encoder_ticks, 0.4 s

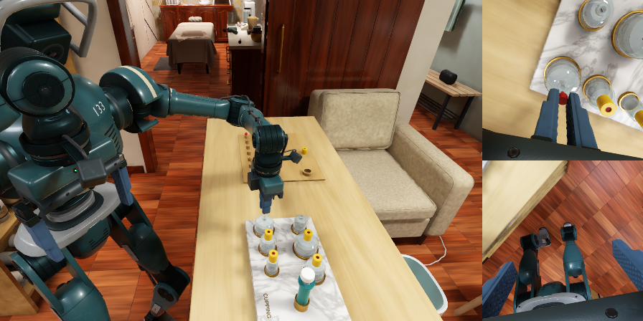R joints 124 42 -88 114 -57 101 -104, 341 -142 331, 0 0 -100, 0 -100 0, 110. L joints 69 45 -64 102 76 -104 96, 466 218 115, 1 1 -100, 69 -73 0, 10. Torso joints 419. Base. Camera 667 -290 637, -39 72 -57, 88 48 0
3456,2525,1042,3344,1402,3196,862,110,2829,2559,1322,3211,2918,869,3135,10,419,0,0,2048

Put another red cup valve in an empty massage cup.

3456,2525,1042,3344,1402,3196,862,110,2823,2559,1320,3208,2912,876,3132,8,419,0,0,2048
